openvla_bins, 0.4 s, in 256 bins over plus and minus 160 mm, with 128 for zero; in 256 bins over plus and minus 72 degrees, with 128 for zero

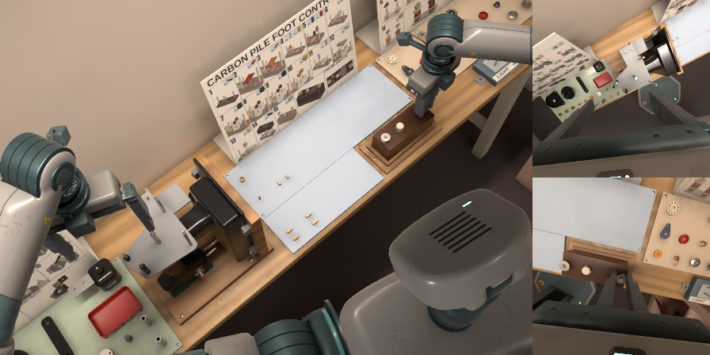R 383 -172 1368, 9 44 89, 72 -65 25, 22. L -262 99 938, 9 44 89, 94 -34 7, 128. Base. Camera 1260, -9 -44 -90

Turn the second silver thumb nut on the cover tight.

128 128 129 135 163 199 0 128 128 128 128 128 128 255 128 128 128
